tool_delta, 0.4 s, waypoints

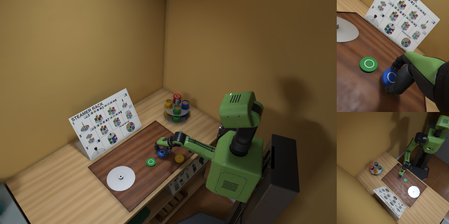R 14 1207 910, 0 100 0, -77 0 64, 52, tips 15 13 124, 24 80 125, 6 81 125, -10 42 57. Base. Camera 1259, 3 69 73, 100 -4 0

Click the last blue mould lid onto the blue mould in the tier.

R473558460500500524485t501518497i499490499m500490498r500501499 B500500500
